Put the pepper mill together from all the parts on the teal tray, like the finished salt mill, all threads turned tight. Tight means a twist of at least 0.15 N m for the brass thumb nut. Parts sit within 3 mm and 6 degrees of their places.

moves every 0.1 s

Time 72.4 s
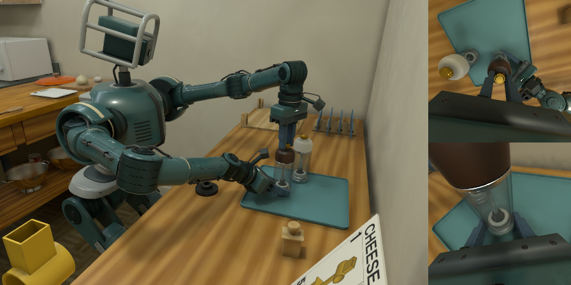C523 R557631463582550527532500405058e464579396 L556595463500600500420500440024e525563528

hold
hold
L501502500500500500510
hold
hold
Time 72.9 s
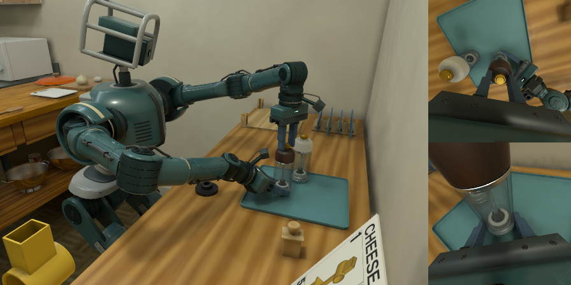C523 R557631463582550527532500405058e464579396 L557596463500600500419500441034e525563528

hold
L499499500500498500500
L499500500500488500500
L500500500500476500500
L500500500500461500500
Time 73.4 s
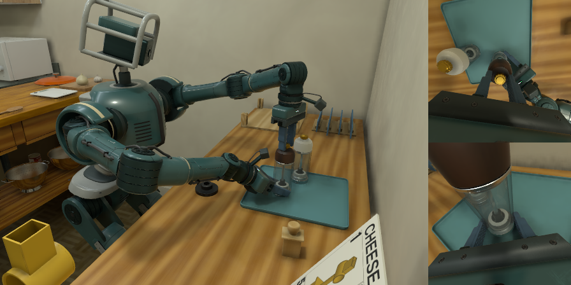C523 R557631463582550527532500405058e464579396 L556596463500600500436500423034e525563528

L500499499500450500500
L500500499500445500500e499497499
L500500500500444500500
L500499501500443500500
L500500500500444501500
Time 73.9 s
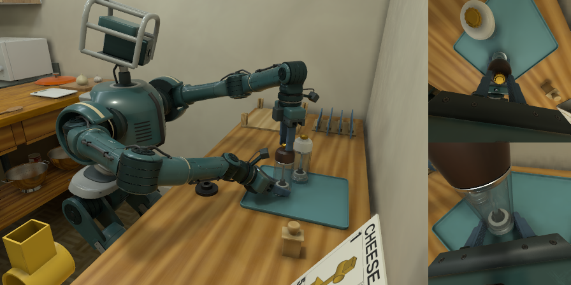C523 R557631463582550527532500405058e464579396 L556596463500600500530500405034e525563528

L500500500500444501500
L500500500500443500500e499497501
L500499500500443500500
L500499500500443500500
L500500500500443500500
